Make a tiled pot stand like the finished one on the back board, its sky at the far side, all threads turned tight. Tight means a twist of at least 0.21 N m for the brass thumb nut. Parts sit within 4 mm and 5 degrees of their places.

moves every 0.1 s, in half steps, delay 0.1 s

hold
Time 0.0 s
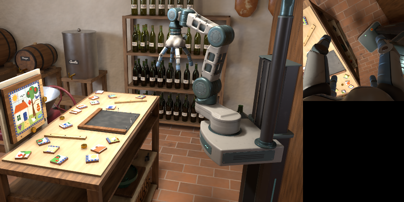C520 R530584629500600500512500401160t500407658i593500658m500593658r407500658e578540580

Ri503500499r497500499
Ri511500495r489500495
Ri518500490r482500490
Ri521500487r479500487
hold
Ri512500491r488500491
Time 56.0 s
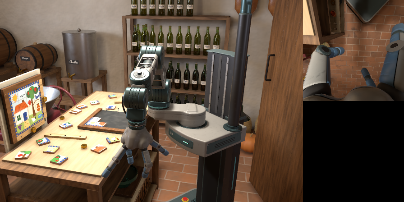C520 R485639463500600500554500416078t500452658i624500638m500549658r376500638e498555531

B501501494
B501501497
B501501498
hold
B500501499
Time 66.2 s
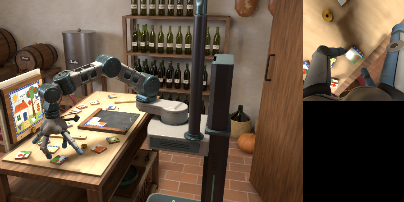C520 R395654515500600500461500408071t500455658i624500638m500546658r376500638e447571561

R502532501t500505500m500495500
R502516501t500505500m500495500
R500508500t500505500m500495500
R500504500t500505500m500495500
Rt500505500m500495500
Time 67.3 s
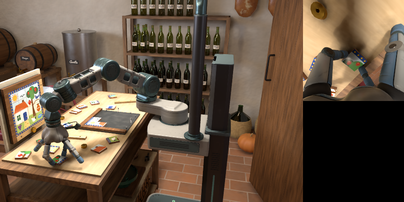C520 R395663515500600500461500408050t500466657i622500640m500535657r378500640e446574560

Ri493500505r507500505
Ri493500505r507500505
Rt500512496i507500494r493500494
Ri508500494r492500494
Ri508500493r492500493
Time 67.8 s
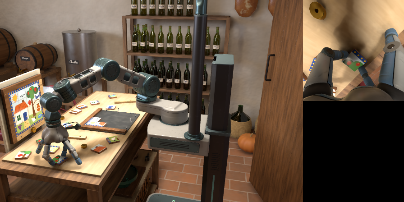C520 R395663514500600500460500408049t500467656i614500646m500535657r386500646e446574560

Ri507500494r492500493
hold
Ri504500496
Rr499500499
hold
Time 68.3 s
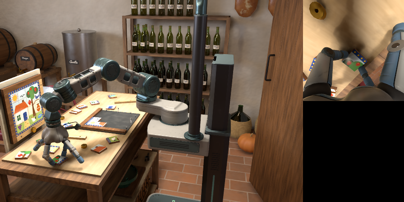C520 R395663514500600500460500408049t500467656i626500636m500535657r374500636e446574560

hold
hold
R500480503
R501456506500502500500
R506440528500518500500
R514442557500540500500
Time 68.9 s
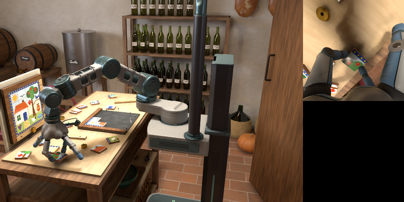C520 R395657515500600500459499409049t500467657i624500637m500535657r374500636e447572561

R521462590500562500500e534464570
R525486611500578500500
R528498626501588498500
R530500630500592497500
R532500631498594499500
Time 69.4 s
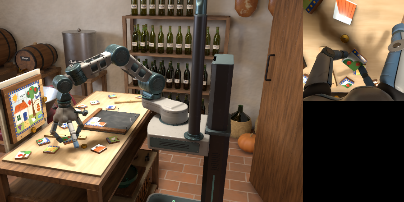C520 R400651539499600500416499446049t500467657i624500637m500535657r374500636e456562579

R531498633498594499500
R532498631501594498500
R532500631501594498500
R532500631501594498500e544488567
R531498633498594499500
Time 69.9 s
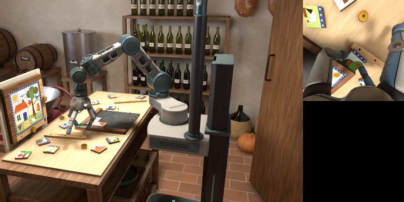C520 R410651578499600500408499539049t500467657i624500637m500535657r374500636e469553600

R531500633498594499500
R529500632501594498500
R530500630501592498500
R532498629501592498500
R529502622500586500500
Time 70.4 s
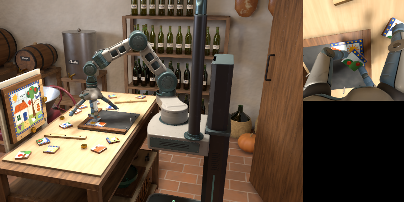C520 R418651613500600500470500596049t500467657i624500637m500535657r374500636e480550616

R524506605500574500500
R519506580501556498500
R514506554501538498500
R505504526502520501500
hold
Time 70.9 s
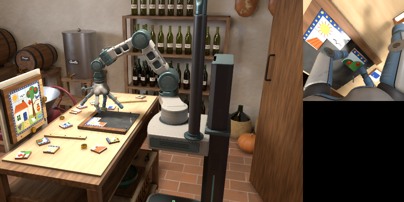C520 R423652635500600500524500597049t500467657i624500637m500535657r374500636e484550626

hold
hold
hold
R500520500e493512502
R498538499e485520503
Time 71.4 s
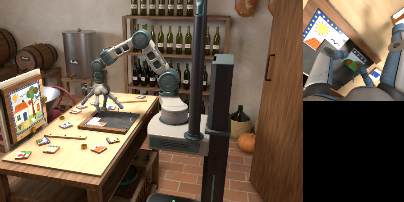C520 R423652635500600500525500597049t500467657i624500637m500535657r374500636e485550626

R500540500
R500528500
R500516500
R500508500
R494502501
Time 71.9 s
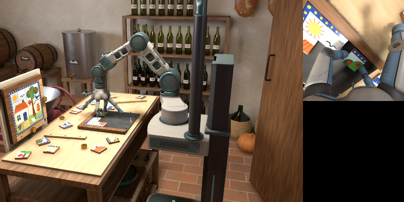C520 R423660635500600500525500597049t500467657i624500637m500535657r374500636e481553627

R490500503
R492500501
hold
hold
R500498500t500506498i501500499m500488496
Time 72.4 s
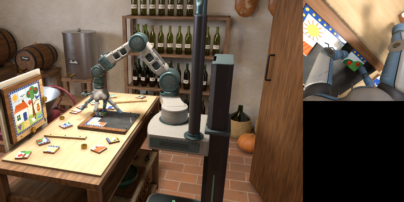C520 R422661635500600500525500597049t500467657i624500637m500535657r374500636e480554627

Rt500501500i501500500m500501500
Rt500498500i501500500m500502500
R500498500497500500500t500496500i499500501m500504500
R502494501489500501500t500489500m500510500r500500501
R505492504479500504500t500488500m500512500r501500501
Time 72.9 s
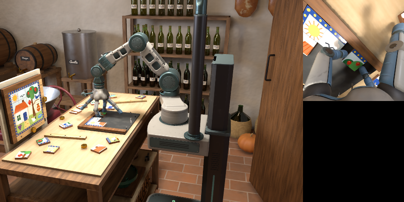C520 R422660635500600499525501597057t500463657i625500638m500539657r374500636e480554627

R504490501474500508500m500508500r502500502
R501490496474500508500t500496500
R495492484
R491498475494500501500
R492500468
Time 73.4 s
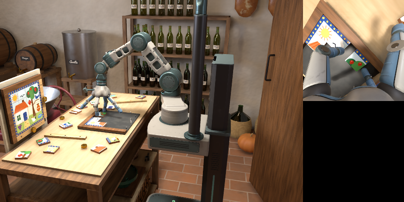C520 R421658633495598482525519595077t500452657i624500638m500548657r376500638e483554633

R491500470
R492500474
R493500479m500500501
R497500488
hold
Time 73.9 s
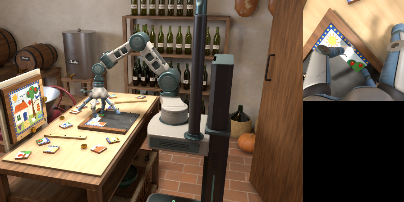C520 R420658626495598481525519595079t500452657i624500638m500550658r376500638e481554631

Rm500498500
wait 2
R501500508503500500500m500497499
R503494515506500499500m500496499
R503474512m500498500
R503458500m500500501
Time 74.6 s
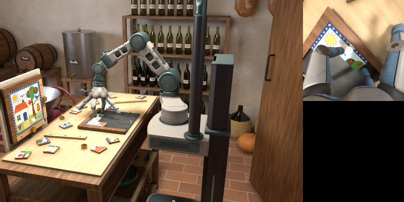C520 R420657628496599484525517595077t500452657i624500638m500548657r376500638e482553630

R505464474501490498500m500501500
R509482443504478498500
R512494413506466499500e505494461
R518498392506456499500
R523498379506450499500
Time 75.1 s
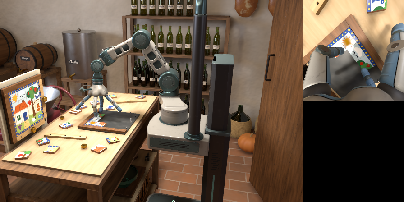C520 R422651615499599486507514599077t500452657i624500638m500548657r376500638e485550625

R521500372506450499500
R521500369507450501500
R522500370506448502500
R522500370506448502500
R523500373506448502500
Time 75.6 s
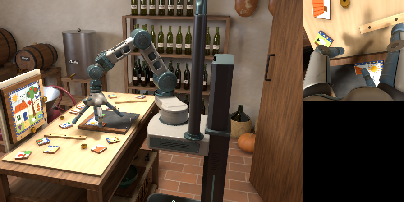C520 R428650584503600492465508593077t500452657i624500638m500548657r376500638e484547610

R524500372505448504500e488510437
R523500373505450504500
R521502382505454504500
R517506397504460505500
R515508423502470504500
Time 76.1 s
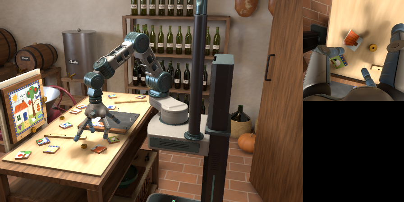C520 R434651548502600499424502565077t500452657i624500638m500548657r376500638e480549593

R511506447500478503500
R504502472
hold
hold
hold
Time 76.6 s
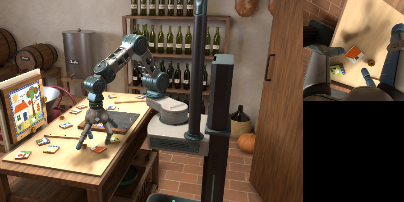C520 R436652538500600500416500554077t500452657i624500638m500548657r376500638e478551585

R499532502t500504500m500495500
R499558502500498500500
R500554503t500504500m500495500
R499532502t500504500m500495500
R500516503t500504500m500495500
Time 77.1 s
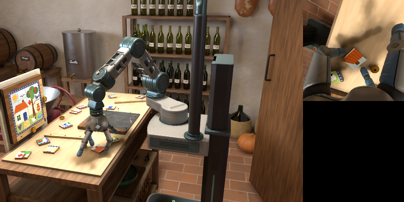C520 R436661539500600500416500554069t500456657i624500638m500544657r376500638e475553582

R500510500t500504500m500495500
Rt500504500m500495500
hold
Rt500504501m500495500
Rm500495500
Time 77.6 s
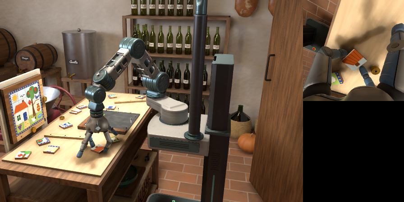C520 R436662539500600500416499554058t500461657i624500638m500539657r376500638e475554582

Rt500504500m500495500
Rt500505500m500495500
Rm500500499
Rt500505498i499500502m500492497r502500502
Rt500510496i496500503m500482494r505500505
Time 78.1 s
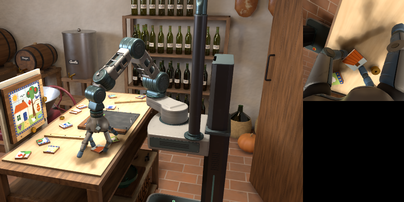C520 R436662538500600500416500554052t500465658i624500638m500536657r376500638e475554582

Rt500514494i493500506m500475490r507500506
Rt500513496i503500497r497500497
Rm500477491r497500497
hold
Ri503500497r497500496
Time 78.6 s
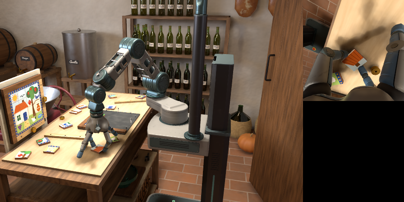C520 R436663539500600500416500554049t500466657i624500638m500534657r377500639e474554582

Rt500511497r497500497
hold
hold
hold
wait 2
R502482501
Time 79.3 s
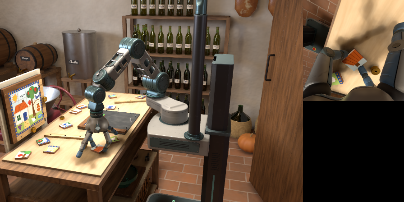C520 R436663539500600500416500554049t500466657i626500636m500534657r374500636e474554582

R501458506
R500442526500498500500
R501442554500494500500
R500464584500490500500
R502486605500488500500e536486561
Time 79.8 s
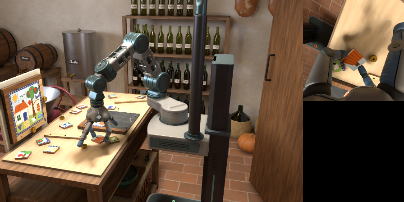C520 R436651547500600500414500551049t500464658i626500636m500533657r374500636e479549588

R499498618501486498500
R500500624501484498500
R500500624500484500500
R501500625502486501500
R503500626502486501500
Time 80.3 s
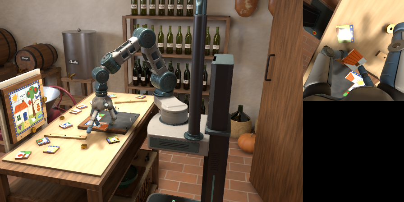C520 R436651575500600499408500540049t500464658i626500636m500533657r374500636e488545605

R501500622501486498500
R500502614501486498500
R501506600503488500500
R499508576502492501500
R499506550502494501500
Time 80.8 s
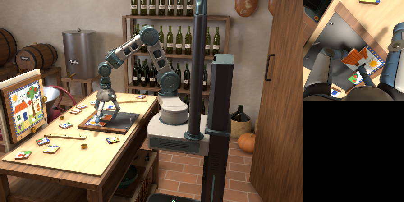C520 R436651606500600500404500527049t500464658i626500636m500533657r374500636e494544616

R500502526
R501500508
hold
hold
R498520499
R497538498e477518500
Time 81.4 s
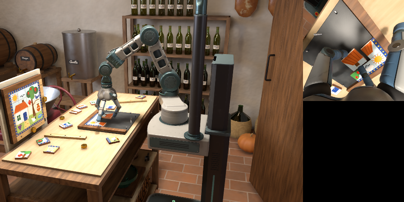C520 R436652613500600500403500525049t500464658i626500636m500533657r374500636e494544618

R497540498
R501528498500500500500
R503516500
R498508499
R496502495
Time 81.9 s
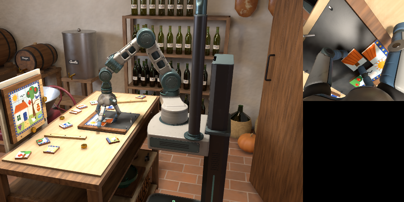C520 R436660613500600500403500525049t500464658i626500636m500533657r374500636e490547618

R497502490
R497502490
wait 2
R500500497t500509497m500484494
Rt500503499m500494498
Rt500499500m500501500
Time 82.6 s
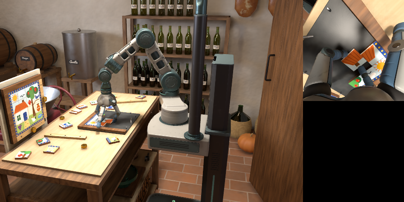C520 R435660612500600500403500525050t500464658i626500636m500533657r374500636e489547617

R500498497500500503500t500497500m500503500
R501494498501500511500t500495500m500505500
R504492501504500521500t500487500i499500501m500514500r501500501
R503490502508500526500t500490500i499500502
R498490503507502523500t500494500i498500502r501500502
